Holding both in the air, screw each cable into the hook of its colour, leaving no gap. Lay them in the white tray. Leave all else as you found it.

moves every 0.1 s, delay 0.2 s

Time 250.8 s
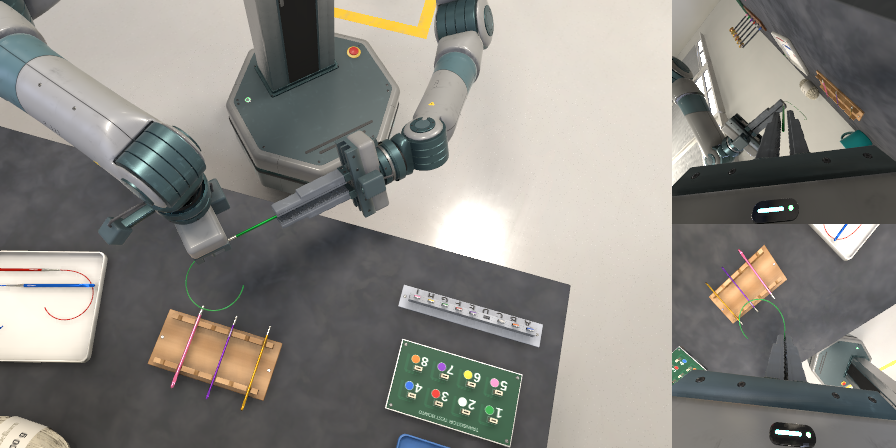C571 R457691311500600500453500588002e393628368 L479691323412500452521590461013e566711434

L501499502567500536500
L501499502568500537500
L500499502568500537500
L500499502568500536500
L501499502567500536500e508490496
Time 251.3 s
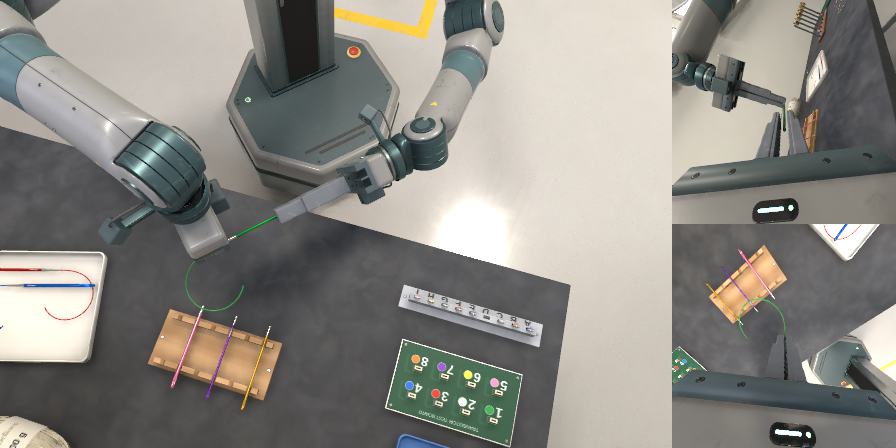C571 R457691311500600500453500588002e393628368 L479691323412500452474583548013e570709433

L501498502567500536500
L500498502567501537500
L501498502567501537500
L501498501567500536500
L501499501564500534500
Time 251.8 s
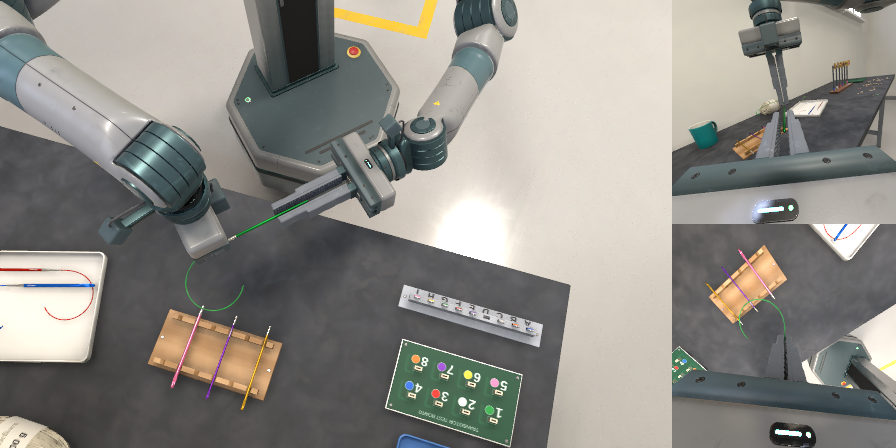C571 R457691311500600500453500588002e393627368 L479691323412500452453494588013e574705432

L501499502547500525500
L501499502
hold
L500499502504500502487
hold
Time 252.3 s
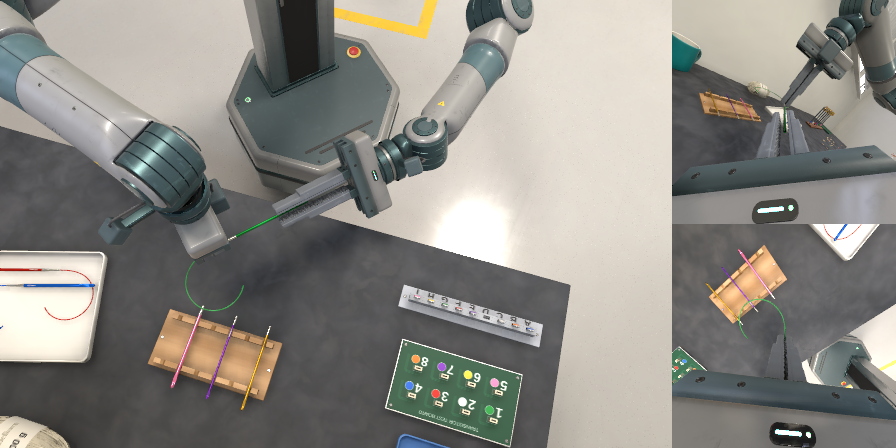C571 R457691311500600500453500588002e393627368 L479691323412500452467427560013e579699430

hold
hold
L500499501496500498500
L500498501479500489500
L500498501460500478500
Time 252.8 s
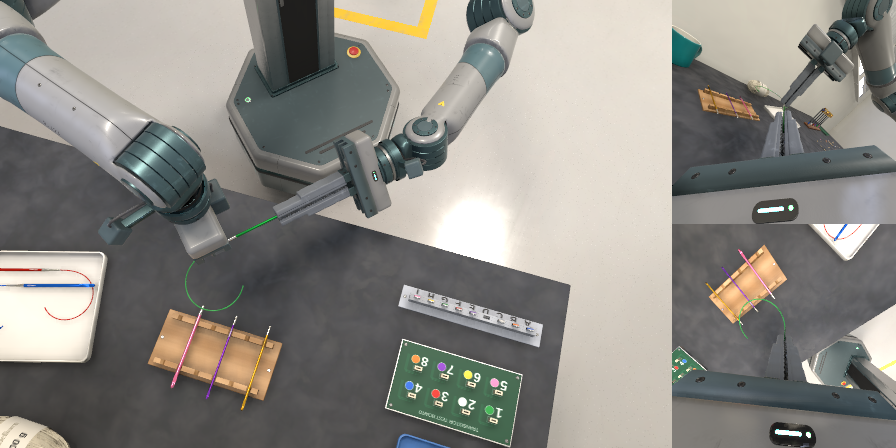C571 R457691311500600500453500588002e393628368 L479691323412500452468425559004e579698430

L500498502445500470500
L500499502437500466500e482518504
L500499502434500465500
L500499501433500464500
L501499501433500464500
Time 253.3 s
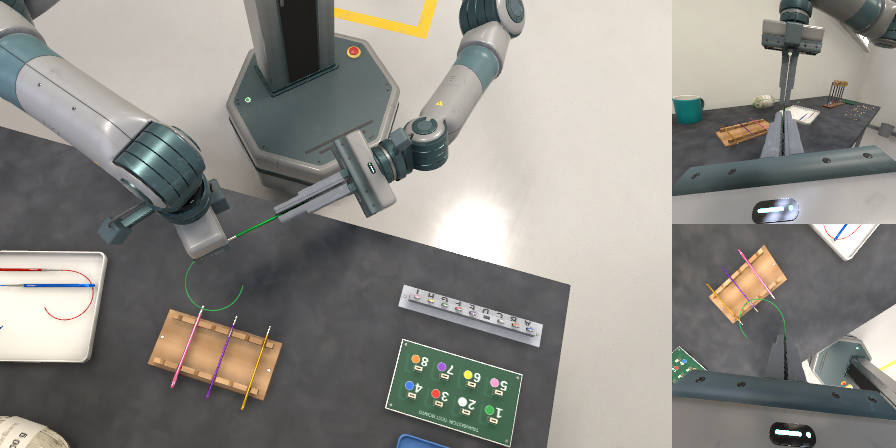C571 R457691311500600500453500588002e393628368 L479691323412500453453484587004e577702431

L501499501432500464500
L501499501432499464500
L500499501432499464500
L500499501432499464500
L500499501433500464500
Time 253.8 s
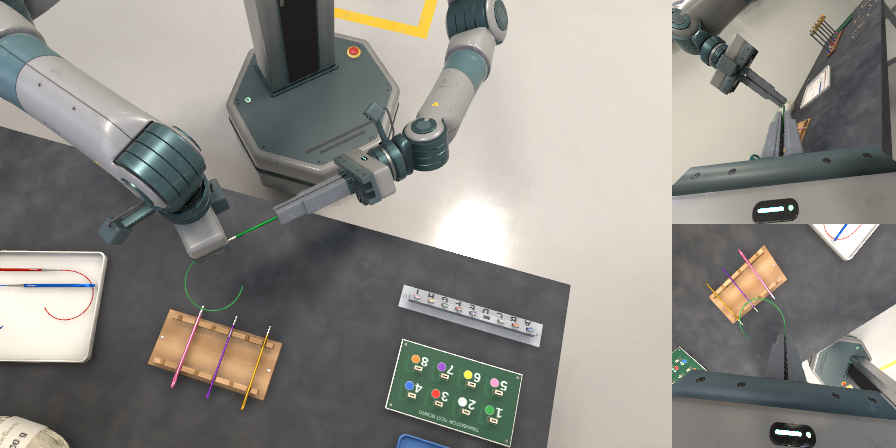C571 R457691311500600500453500588002e393628368 L479691323412500453470577556004e571707432

L500499501433500464500
L500498501433500464500
L500498502432499464500e486507501
L501499502432499464500
L501499502432500464500
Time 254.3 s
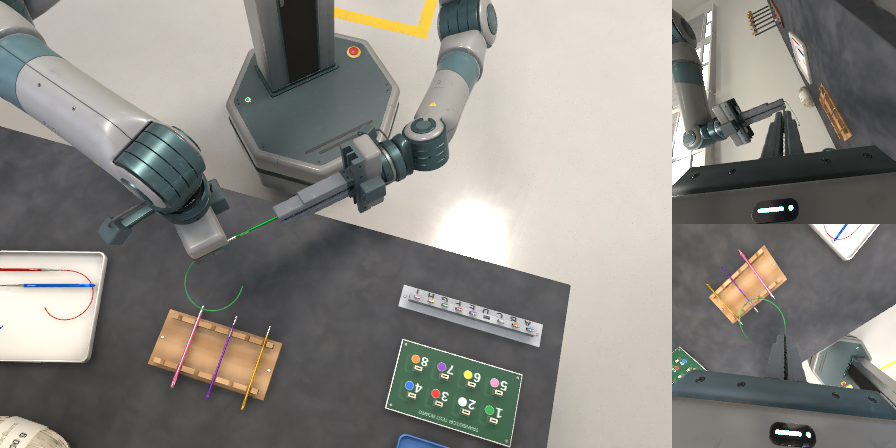C571 R457691311500600500453500588002e393628368 L479691323412500453516594470004e567710433

L500499501432500464500
L500499501432500464500
L500499501433499464500
L500499501433499464500
L501498501433499463500
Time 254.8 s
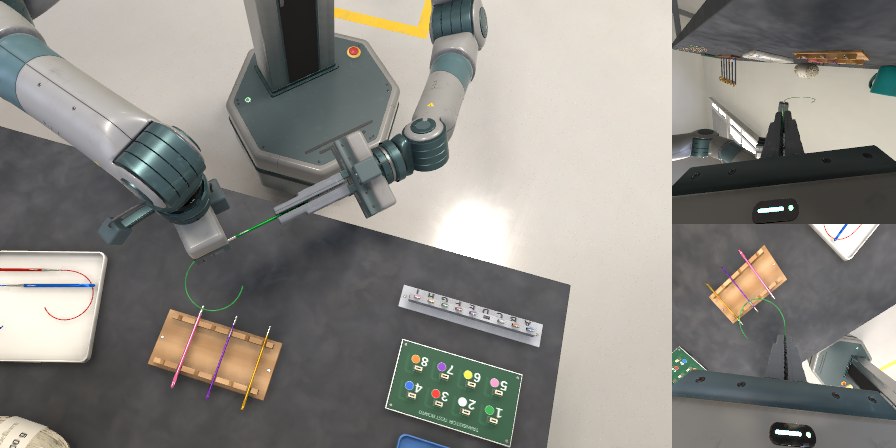C571 R457691311500600500453500588002e393627368 L479691323412500453546518413004e563713434

L501498501432500463500
L501498501432499463500
L500499501432499463500e491502500
L500499501432499464500
L500499501433499464500
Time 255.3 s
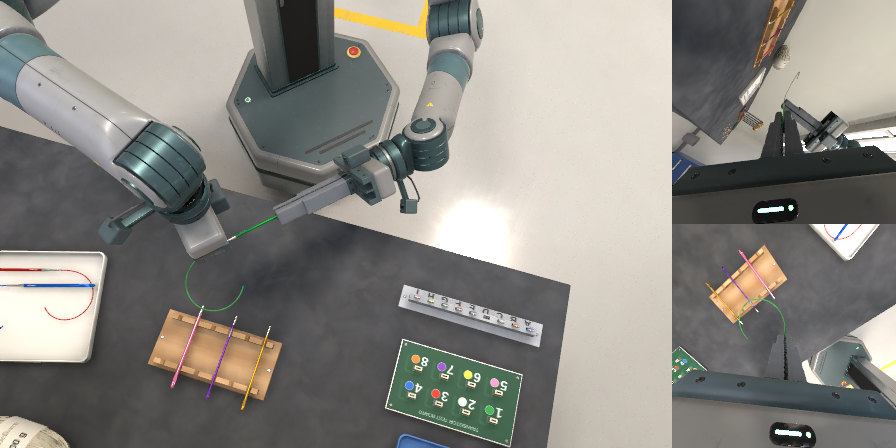C571 R457691311500600500453500588002e393627368 L479691323412500453531424443004e561713434

L500499501436500466500
L501499501453499475500
L501498501472499485500
hold
hold
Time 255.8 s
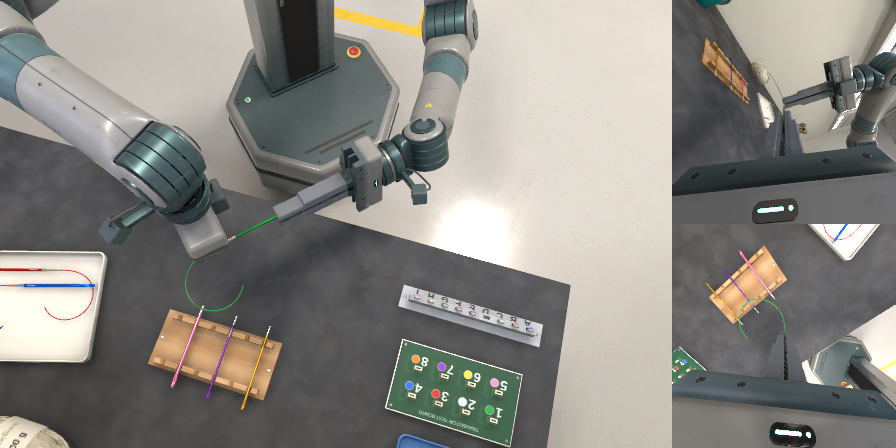C571 R457691311500600500453500588002e393627368 L479691323412500453490402519004e559714435

hold
hold
L500499501520500511510
L500499501541500522509
L500499502557500531500e500499498
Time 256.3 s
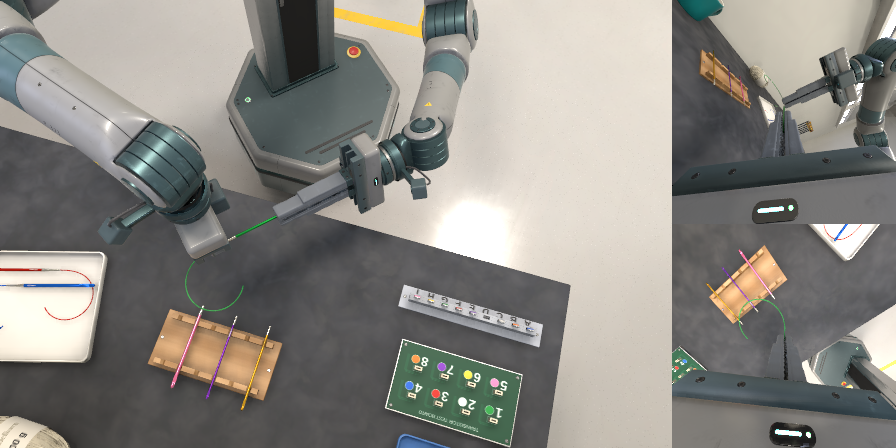C571 R457691311500600500453500588002e393627368 L479691323412500453487404525004e559714435

L501499502564500534500
L501498502566500536500
L501498502567500536500
L500498502567500537500e501497498
L500498502568500537500
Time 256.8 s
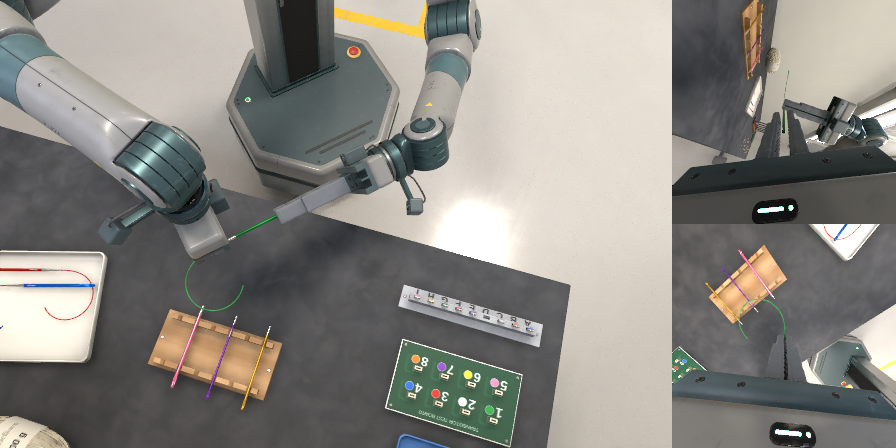C571 R457691311500600500453500588002e393628368 L479691323412500453526417451013e561714434

L500498502568500537500
L500499502568500536500
L501499502567500536500e502497498
L501498501567500536500
L501499502567500536500
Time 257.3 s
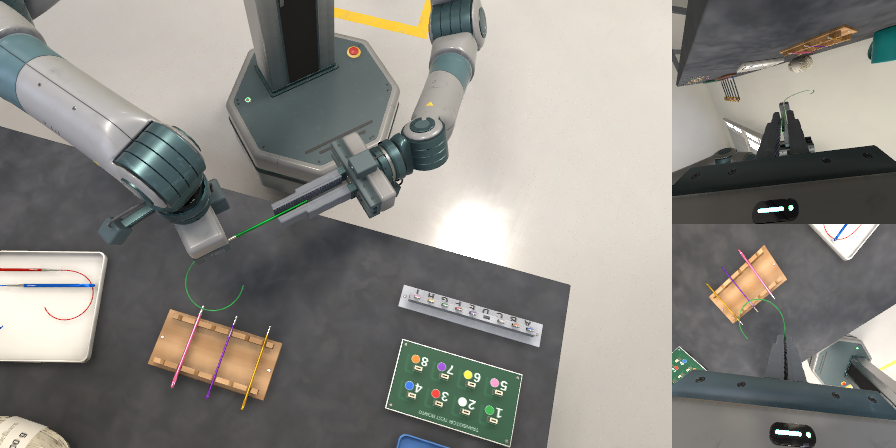C571 R457691311500600500453500588002e393627368 L479691323412500453547507412013e563713434

L500499502567500536500
L500499502567500537500
L500498502568500537500
L500498502568500537500
L501498501568500536500
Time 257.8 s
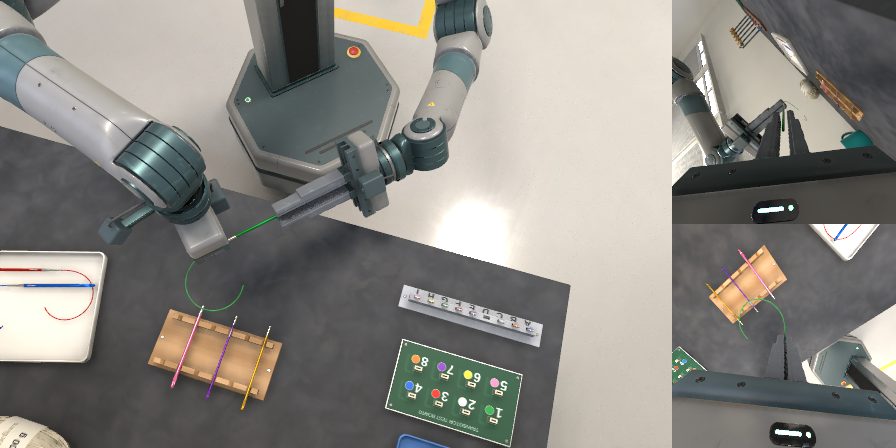C571 R457691311500600500453500588002e393627368 L479691323412500453521589461013e565712434

L501499501567500536500e507493497
L501499502567500536500
L500499502567500536500
L501498502567500536500
L501498502567500536500e508490496
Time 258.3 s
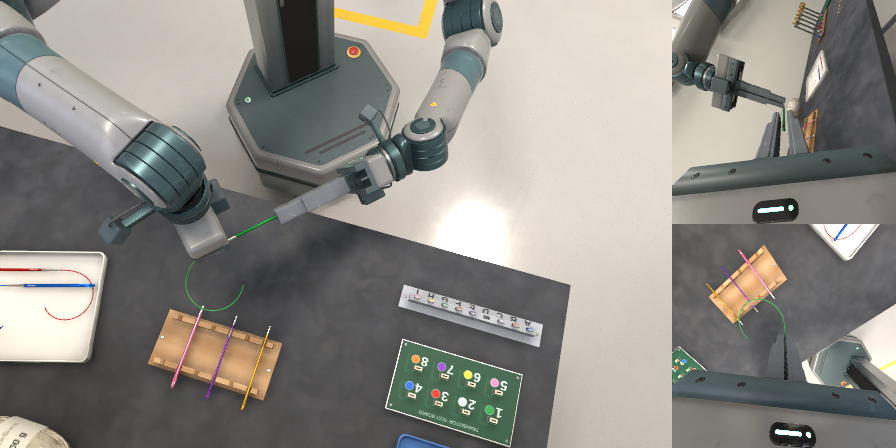C571 R457691311500600500453500588002e393628368 L479691323412500452474583548013e569709433

L501499502568500536500
L500498502568500537500
L500499502568500537500
L501499502567500537500
L501498501563501534500
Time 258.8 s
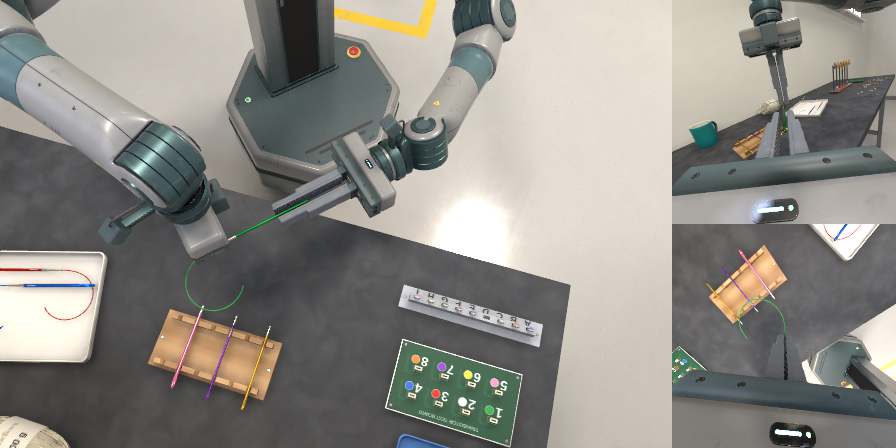C571 R457691311500600500453500588002e393627368 L479691323412500452452494588013e574705432

L500499502547501525500
hold
L501499502512500506500
L501498502504500502487
hold
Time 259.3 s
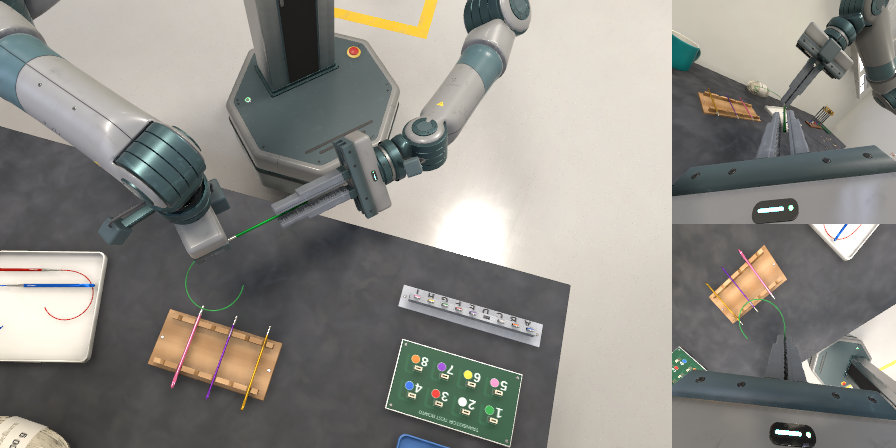C571 R457691311500600500453500588002e393627368 L479691323412500453468427560013e578700430

hold
hold
L500499501496500498500
L500499501479500489500
L500499501460500479500e487512502
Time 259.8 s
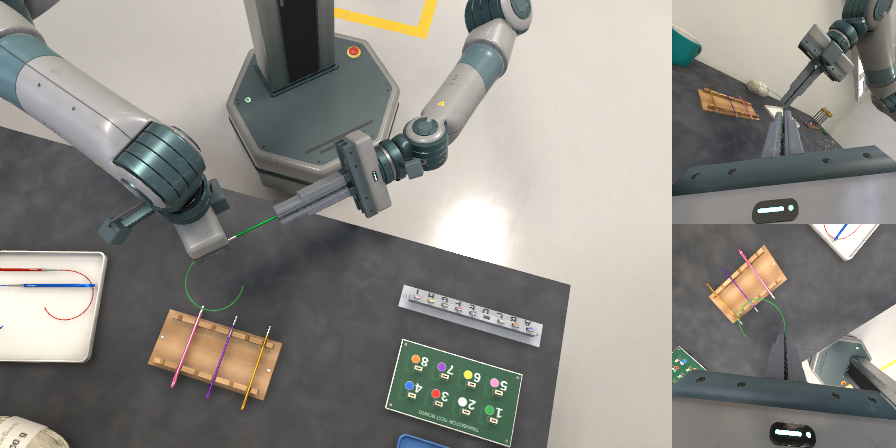C571 R457691311500600500453500588002e393628368 L479691323412500453469425558004e579699430

L500499502444500470500
L500499502437499466500
L500499502434499465500
L501499501433500464500e482514503
L501499501433500464500
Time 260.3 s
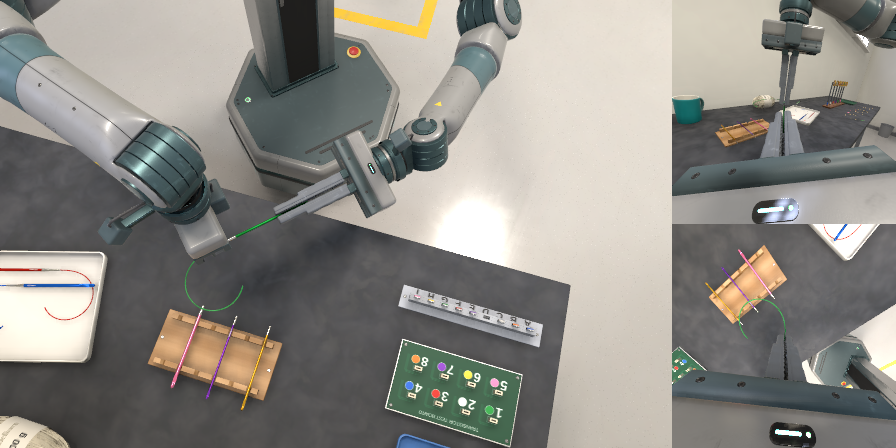C571 R457691311500600500453500588002e393628368 L479691323412500453453484587004e576703431

L501499501432500464500
L500499501432499464500
L500499501432499464500
L501498501432499464500
L501498501433500464500
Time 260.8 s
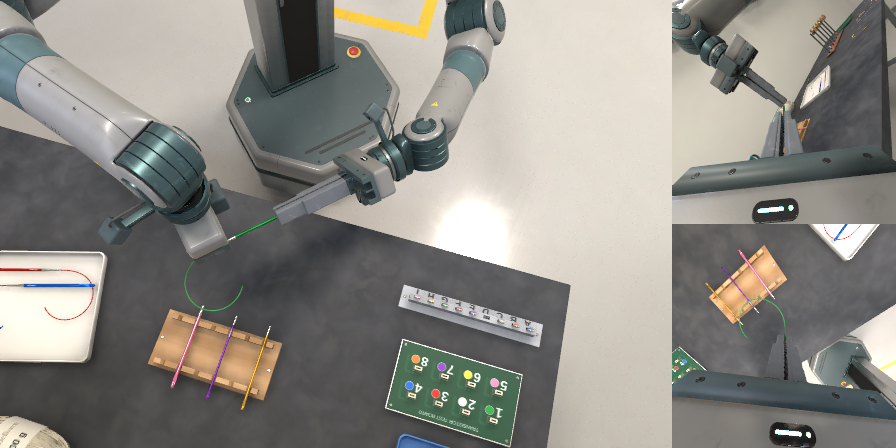C571 R457691311500600500453500588002e393628368 L479691323412500453470577556004e570708433

L500498501433500464500
L500498502433500464500
L500499502432499464500
L500499502432500464500e487506501
L501499501432500464500
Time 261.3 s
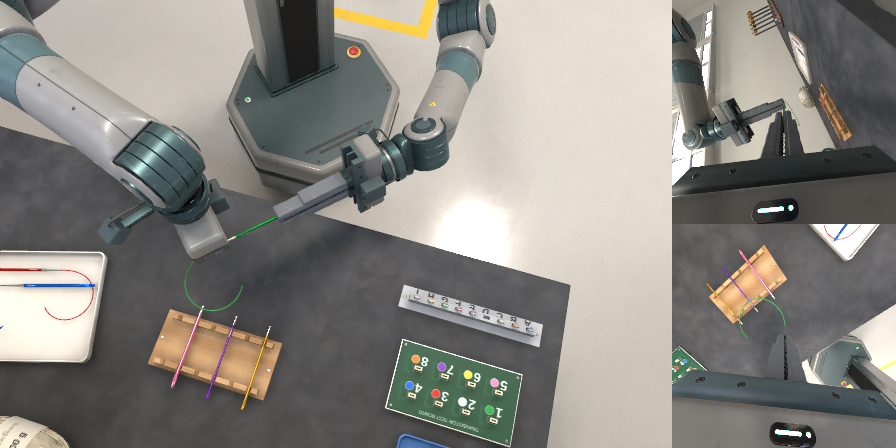C571 R457691311500600500453500588002e393628368 L479691323412500453516594470004e566710433

L500499501432500464500
L500499501432500464500
L500499502432499464500
L501498502433499463500
L501498501433499463500
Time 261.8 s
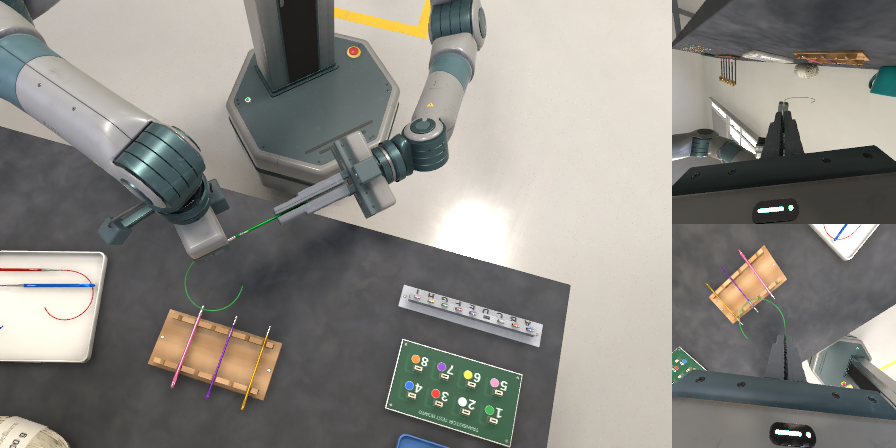C571 R457691311500600500453500588002e393628368 L479691323412500453546518413004e563713434

L501498501433500463500
L500499501432500463500
L500499501432500464500e491502500
L500499501432499464500
L500499501432499464500
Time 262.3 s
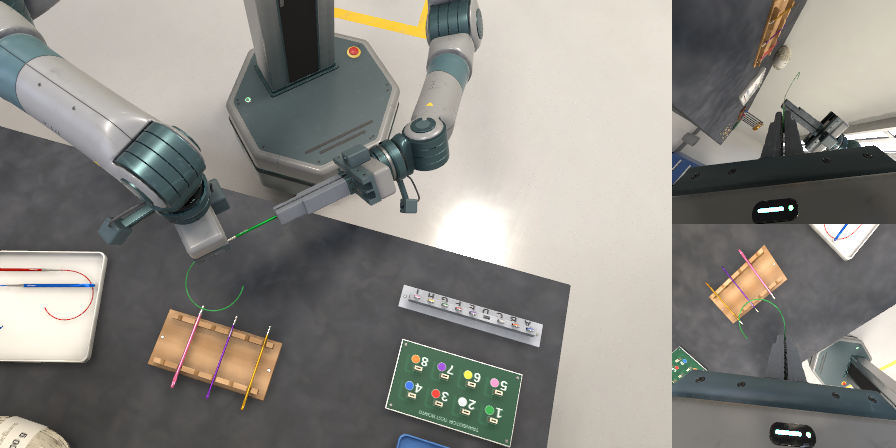C571 R457691311500600500453500588002e393628368 L479691323412500453531424443004e561714434

L501499501436499466500
L501499501453499475500
L501499501473499485500
hold
hold
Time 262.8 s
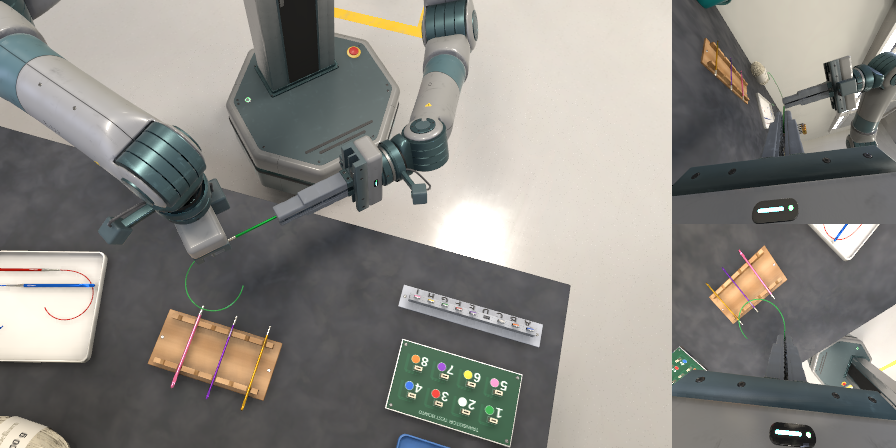C571 R457691311500600500453500588002e393628368 L479691323412500453490402519004e559715435

hold
hold
L501498501520500511510
L501498501540500522509e498498498
L500498502557500531500
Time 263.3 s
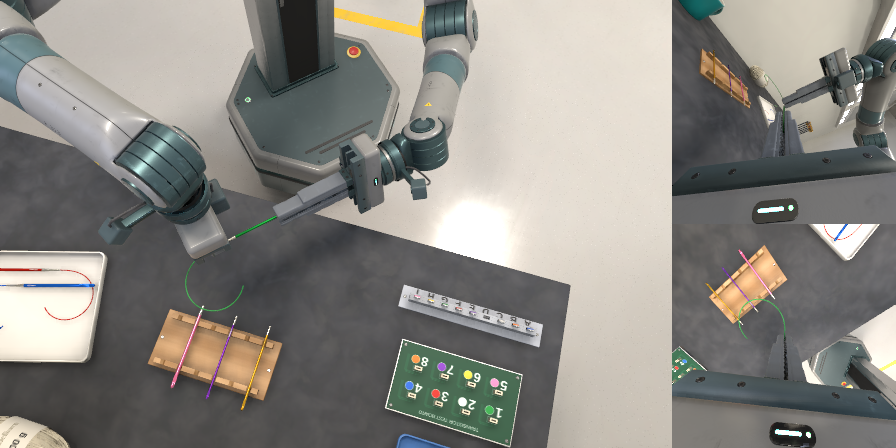C571 R457691311500600500453500588002e393628368 L479691323412500453487404524004e559715435

L500499502564500534500
L500499502566500535500
L501498502567500536500
L500498502567500536500e501497498
L500498502567500537500
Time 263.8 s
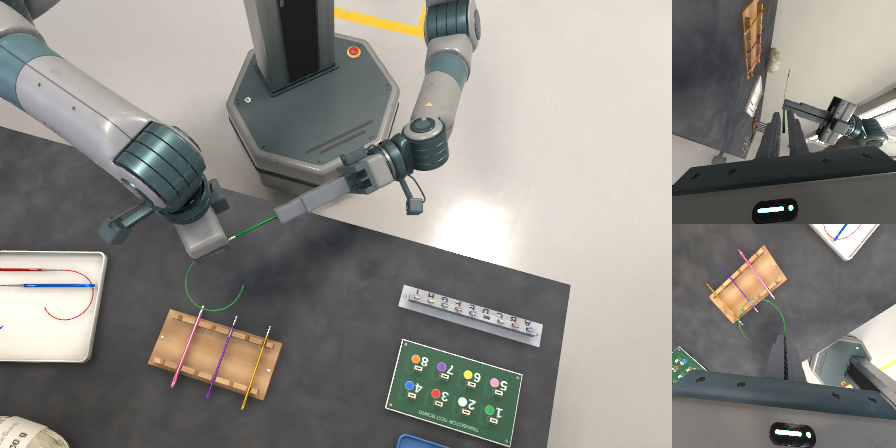C571 R457691311500600500453500588002e393628368 L479691323412500453526417451013e560714434

L500498502567500537500
L500498502567500537500
L501499502567500536500
L501499502567500536500
L501499501567500536500e503495498
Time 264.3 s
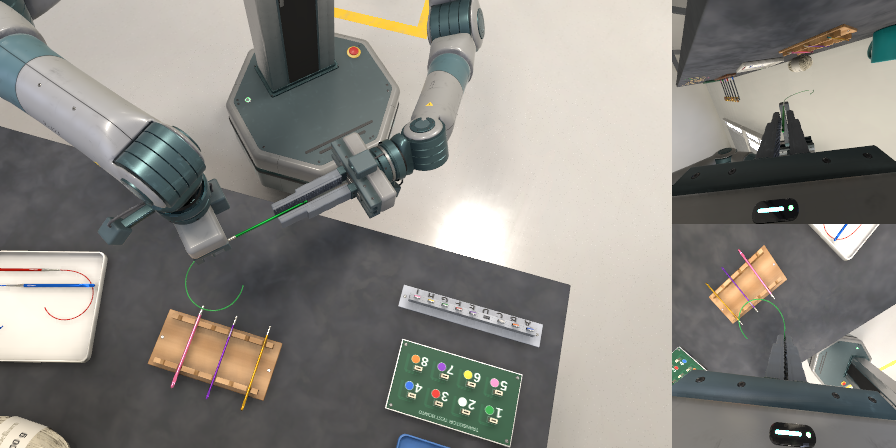C571 R457691311500600500453500588002e393628368 L479691323412500453547506412013e562714434

L501499501568500536500
L500498502568500537500
L500498502568500537500
L500498502567500536500
L500498502567500536500
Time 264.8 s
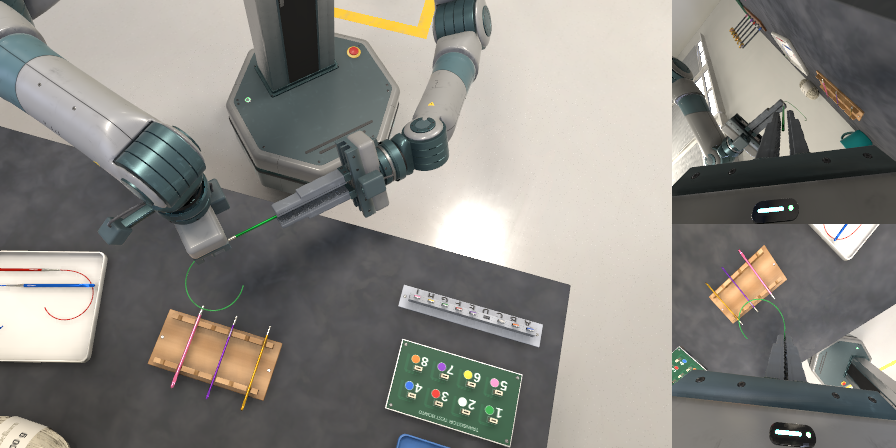C571 R457691311500600500453500588002e393627368 L479691323412500453521590461013e565712434

L501499501567500536500e506494497
L501499502567500536500
L501499502567500536500
L500498502567500536500
L500498502567500537500
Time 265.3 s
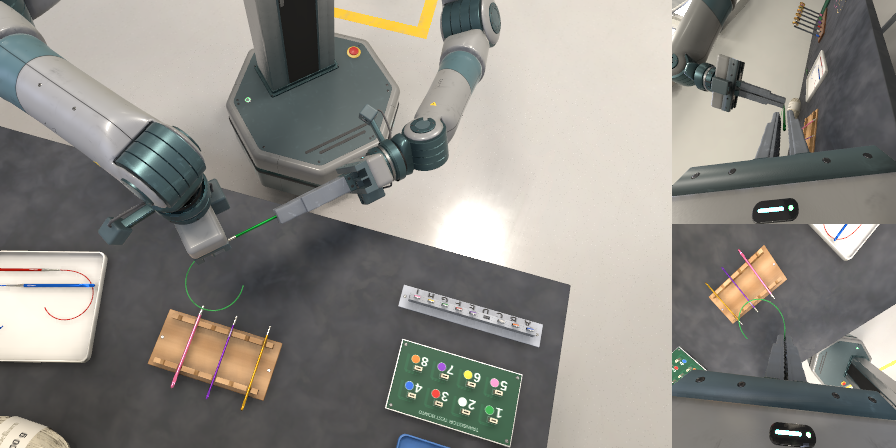C571 R457691311500600500453500588002e393628368 L479691323412500453474584548013e568710433

L501499502568500537500
L501499502568500536500e508489496
L501498501567501536500
L500499502567501536500
L501499501564500535500
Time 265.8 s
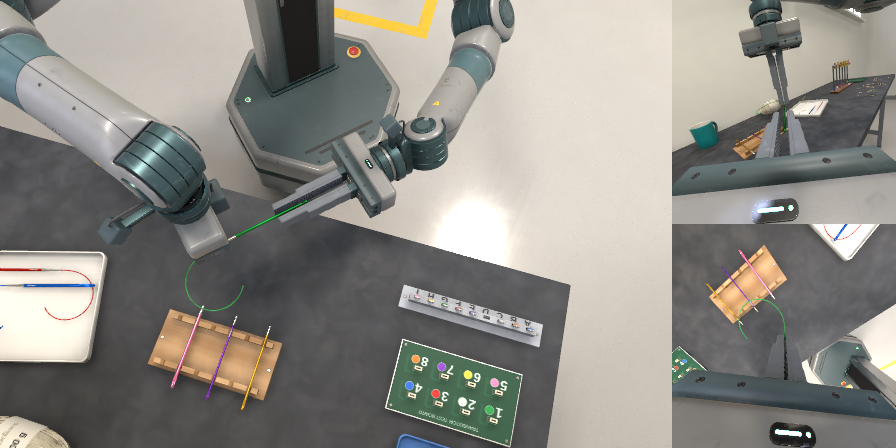C571 R457691311500600500453500588002e393628368 L479691323412500452452495588013e573706432

L501499501547500525500
L501499502527500515500
L500498502
L500499502504500502487
hold
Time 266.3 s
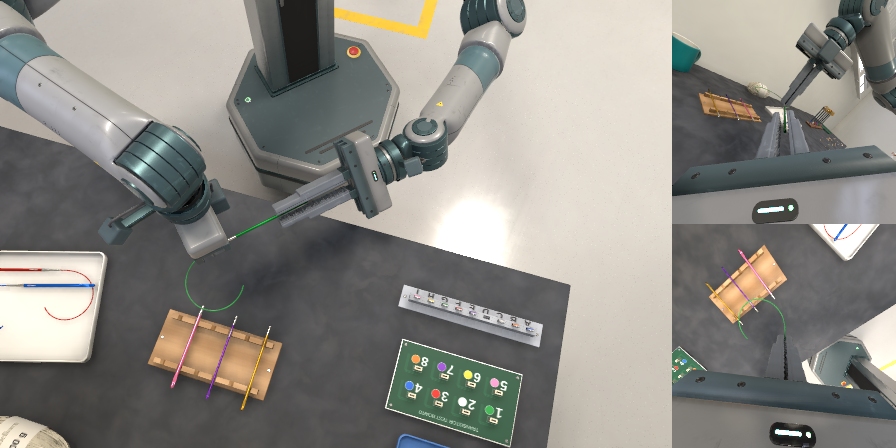C571 R457691311500600500453500588002e393627368 L479691323412500452468427560013e577701431

hold
hold
L501499502496500498500
L500498502479500489500
L500498502460500478500
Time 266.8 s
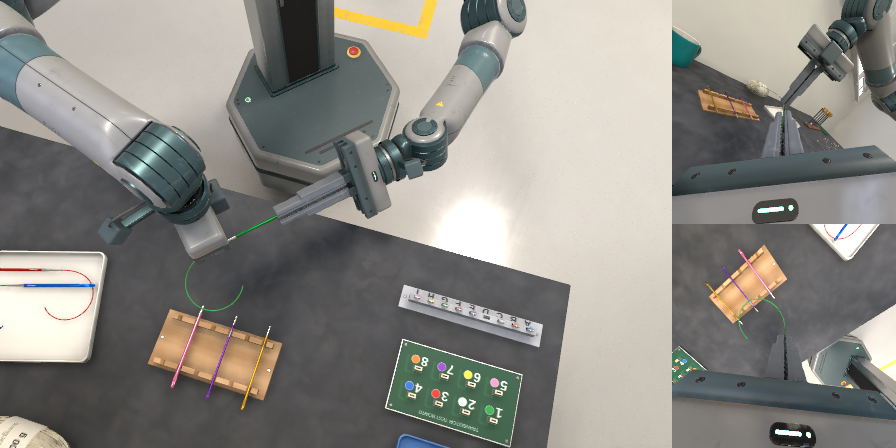C571 R457691311500600500453500588002e393628368 L479691323412500453469426559004e577701431

L500498502445500470500
L500499501437500466500
L501499501434500465500
L501499501433499464500
L501499501432499464500
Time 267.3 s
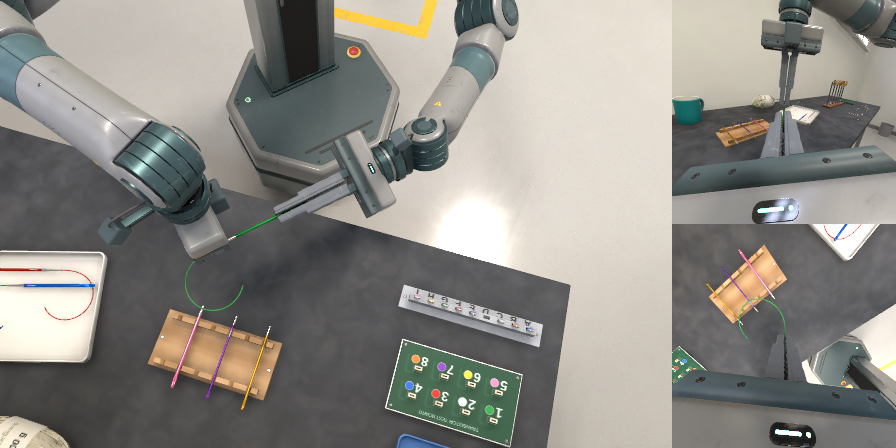C571 R457691311500600500453500588002e393628368 L479691323412500453454484587004e575704432

L501499502432499464500e484512503
L501499502432499464500
L501499501433499464500
L501499501433500464500
L501498501433500464500
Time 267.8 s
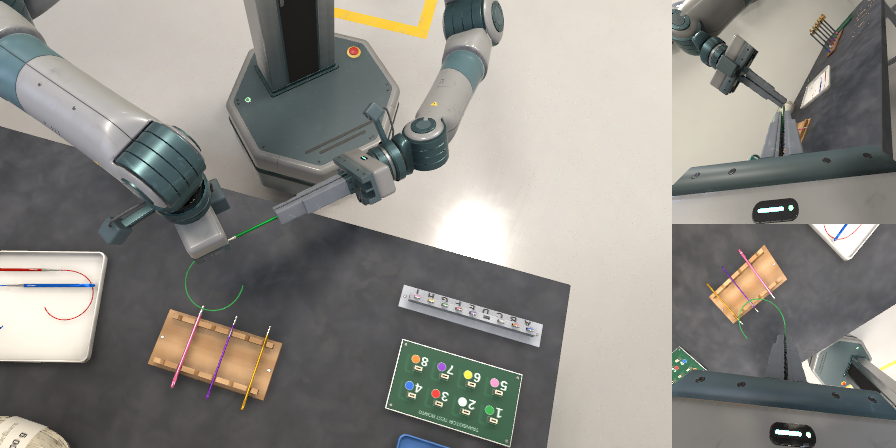C571 R457691311500600500453500588002e393627368 L479691323412500453470577556004e569709433

L500499501432499464500
L500499501432499464500
L500499502432499464500
L501498501432500464500
L501498501432500464500e489504500
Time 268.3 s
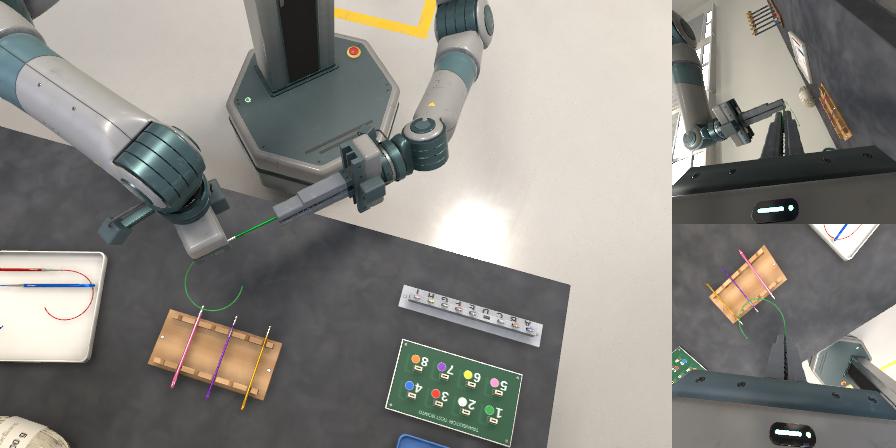C571 R457691311500600500453500588002e393627368 L479691323412500453516594469004e566711434

L501498501432500464500
L500499502432499464500
L500499502432499464500
L501498502432499464500
L501498501433500464500
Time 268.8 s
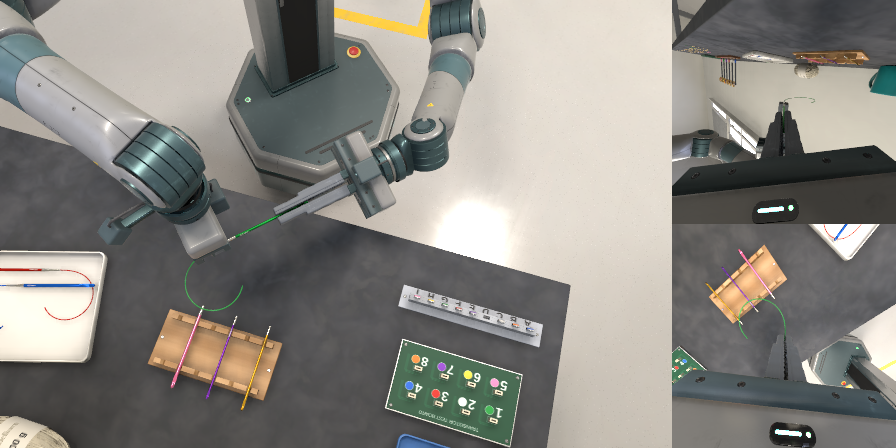C571 R457691311500600500453500588002e393628368 L479691323412500453546517413004e562713434

L501498501433500463500
L500499501433500463500
L500499501432499464500e492502500
L500499502432499464500
L501499502432499464500
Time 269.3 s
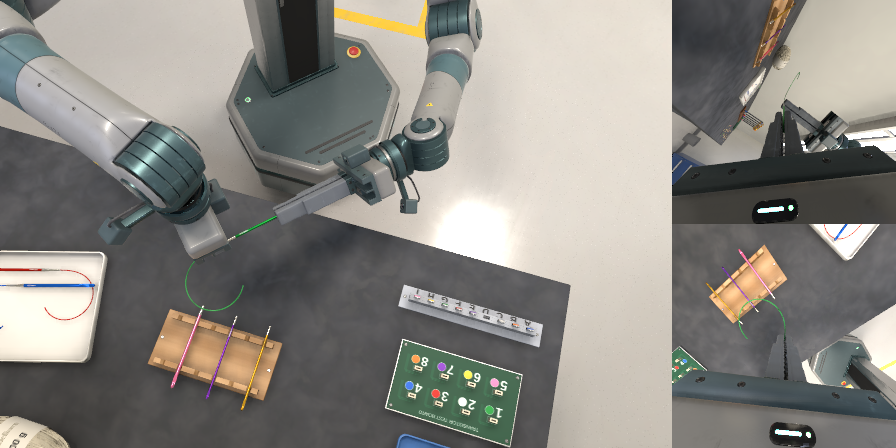C571 R457691311500600500453500588002e393628368 L479691323412500453530424443004e561714434

L501498502436499465500
L501499501453500474500
L501499501473500485500
hold
hold
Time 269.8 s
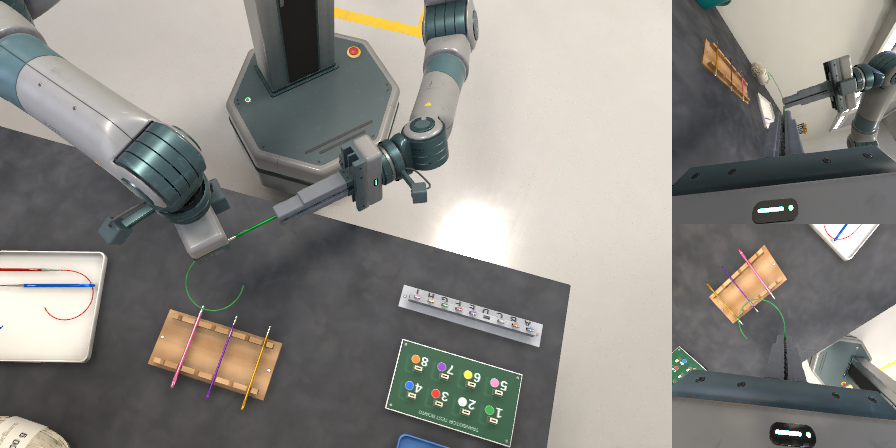C571 R457691311500600500453500588002e393628368 L479691323412500453489403520004e560715435

hold
hold
L501498501520499511510
L501499501540499522509e497499499
L500498502557500531500
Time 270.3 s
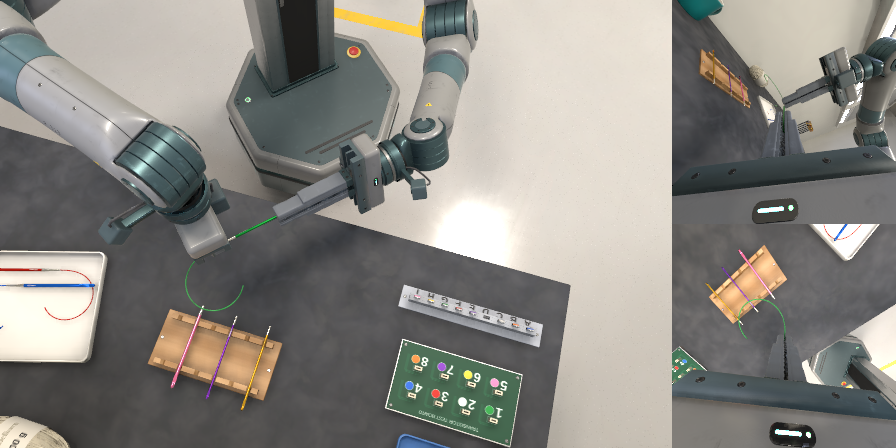C571 R457691311500600500453500588002e393628368 L479691323412500453487404525008e559714434

L500498502564500534500
L500498502566500536500
L501499502567500536500
L501499502567500537500e500499498
L500498502567500537500
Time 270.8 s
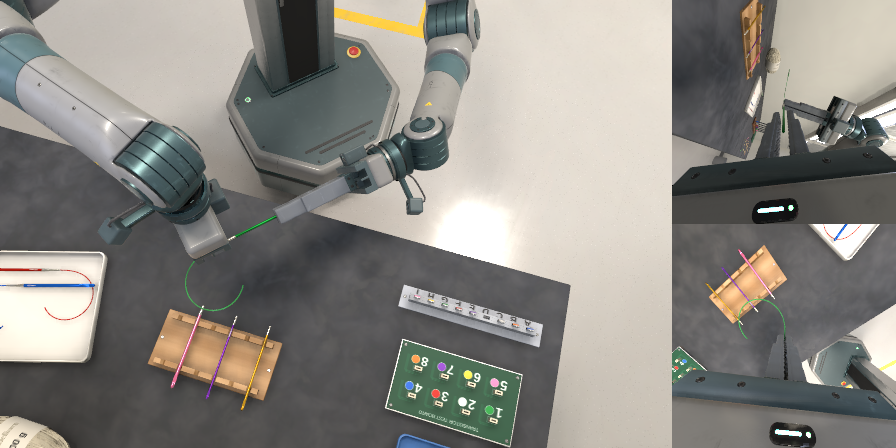C571 R457691311500600500453500588002e393627368 L479691323412500452526417451013e560714435

L500498502567500537500
L500498502567500536500
L500498502567500536500
L501498502567500536500
L501499502568500537500e502497498
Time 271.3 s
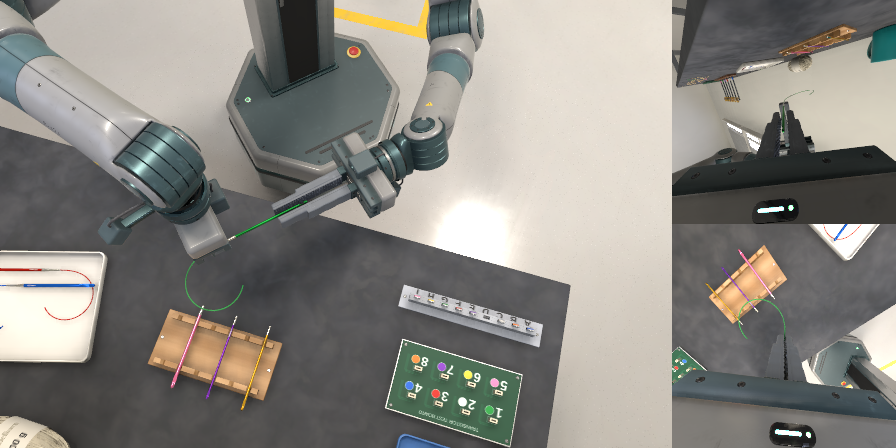C571 R457691311500600500453500588002e393628368 L479691323412500452547506412013e562714434

L501499501568500537500
L500499502568500537500
L500499502567500536500
L500498502567500536500
L501498501567500536500
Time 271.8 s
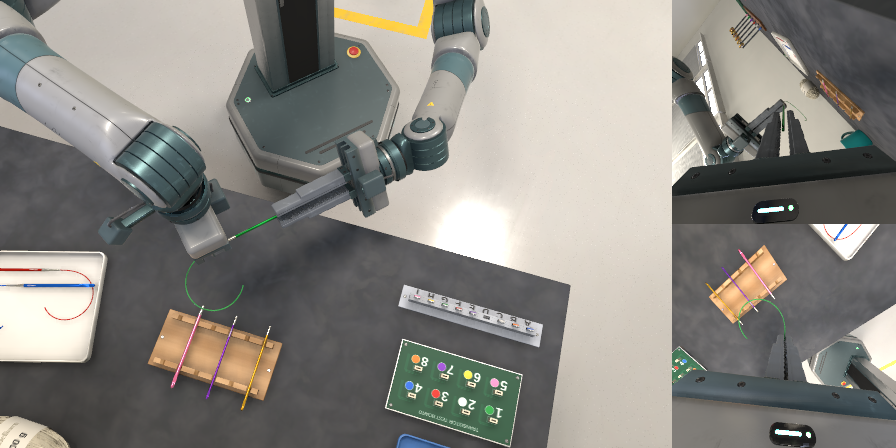C571 R457691311500600500453500588002e393628368 L479691323412500453521589461013e564712434

L500498502567500536500
L501499501567500536500
L501499502568500537500e506493497
L501499502568500537500
L500498502568500537500
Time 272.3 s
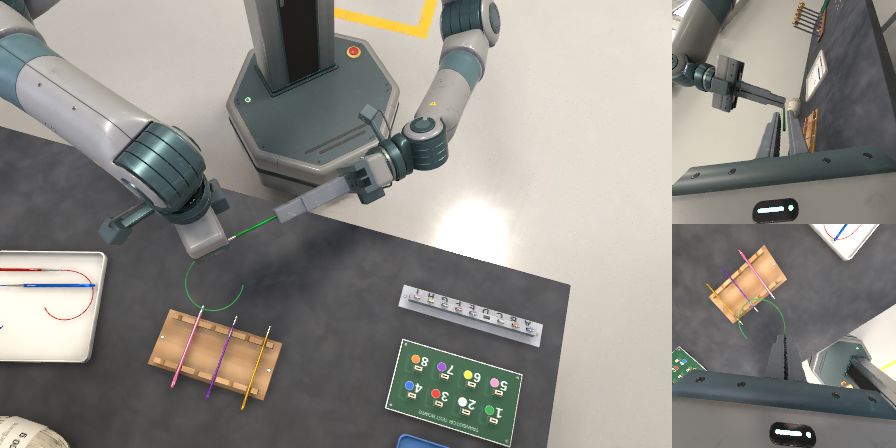C571 R457691311500600500453500588002e393628368 L479691323412500453474584548013e568710433

L500498502567500536500
L501498501567500536500
L501499502567501536500e509488495
L500499502567501536500
L501499502564500535500
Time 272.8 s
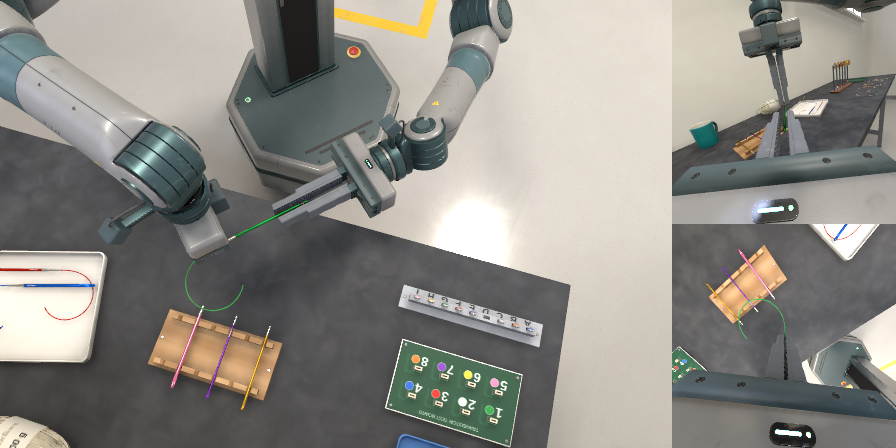C571 R457691311500600500453500588002e393627368 L479691323412500452452495588013e573706432

L501498501547500525500
L501499502527500515500
hold
L500499502504500502487
hold
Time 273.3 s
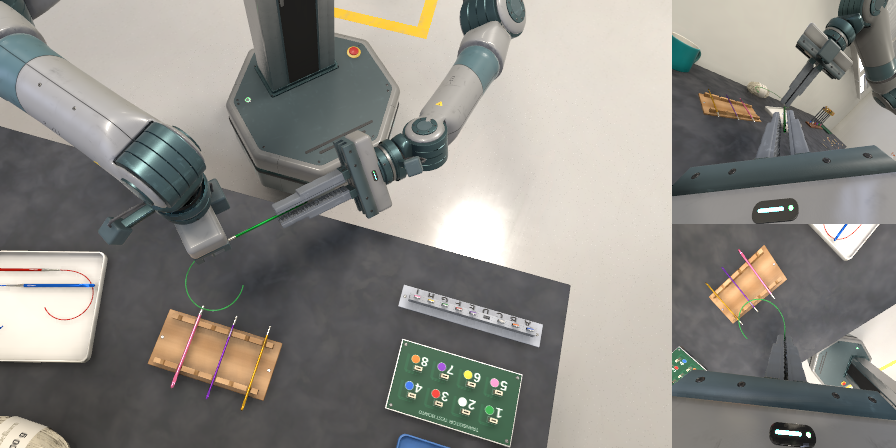C571 R457691311500600500453500588002e393628368 L479691323412500452468427560013e577702431

hold
hold
L500499501497500498500
L500499501480500489500
L500499502460500478500e487511502
L500499502444500470500
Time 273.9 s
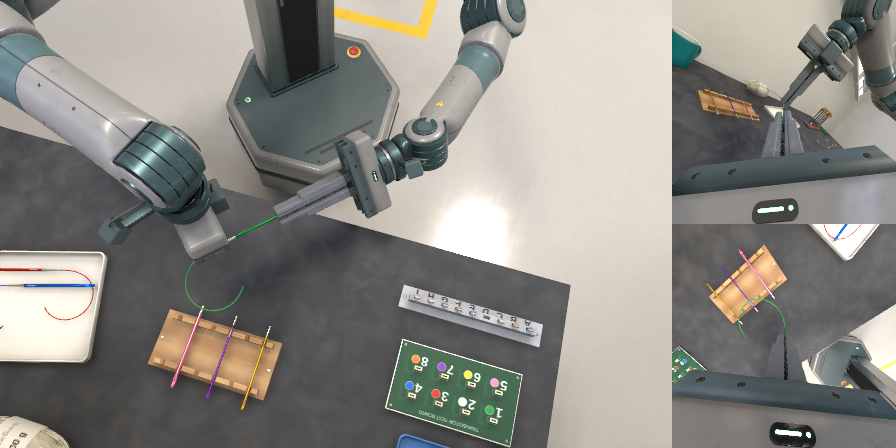C571 R457691311500600500453500588002e393628368 L479691323412500453468426559004e577702431

L500499502437500466500
L501499501434500465500
L501499501433499464500
L501499501432499464500
L500499501432499464500
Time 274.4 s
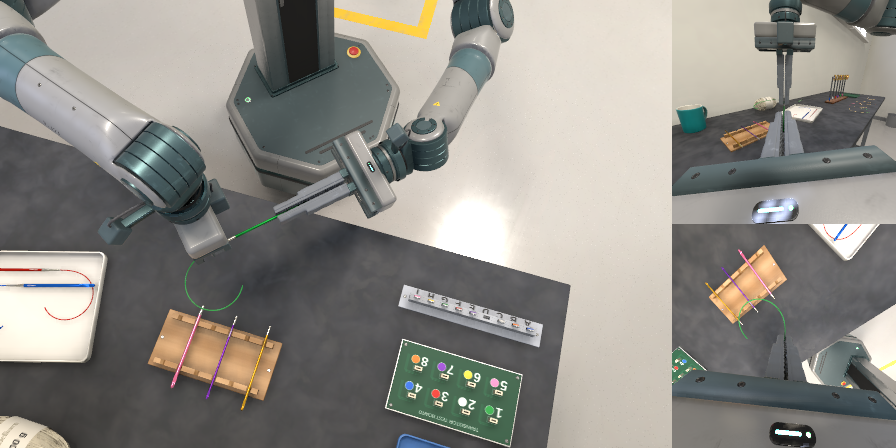C571 R457691311500600500453500588002e393628368 L479691323412500453453494588004e573706432

L500498501432499464500
L500499501432499464500
L500499501432499464500e485508501
L501498501433500464500
L501498501433500464500
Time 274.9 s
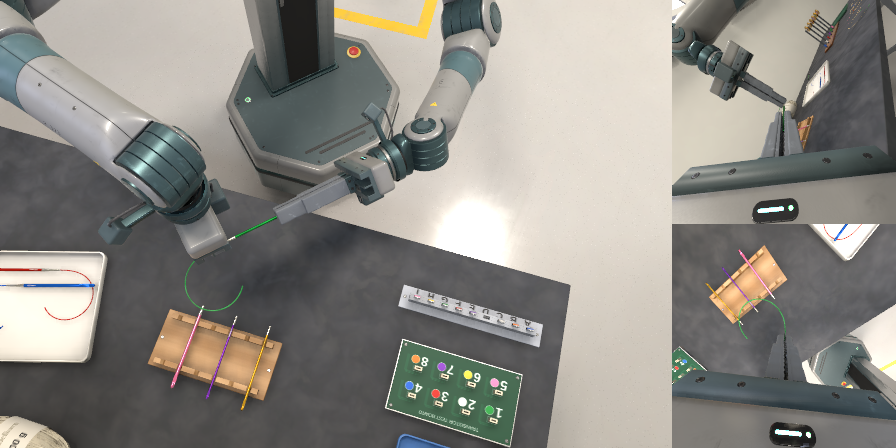C571 R457691311500600500453500588002e393628368 L479691323412500453474583549004e568710433

L501498501432499464500
L500499501432499464500
L500499502432499464500
L500498502432499464500
L500498501432500464500
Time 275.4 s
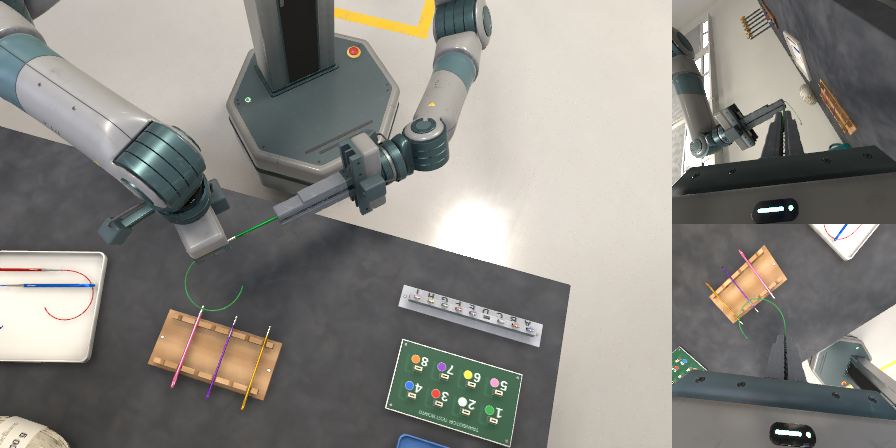C571 R457691311500600500453500588002e393628368 L479691323412500453521590461004e565712434

L500499501433500464500e489503500
L501499501433500464500
L500499501432499464500
L500498501432499463500
L500498502432499463500
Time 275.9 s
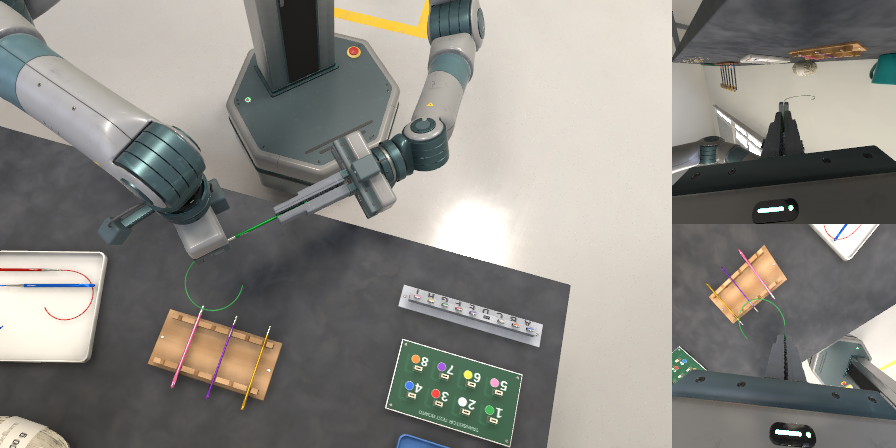C571 R457691311500600500453500588002e393628368 L479691323412500453547507412004e562713434

L501498502433499463500
L501499501433500464500
L500499501433500464500
L500499501432500464500e492500499
L500499501435499465500
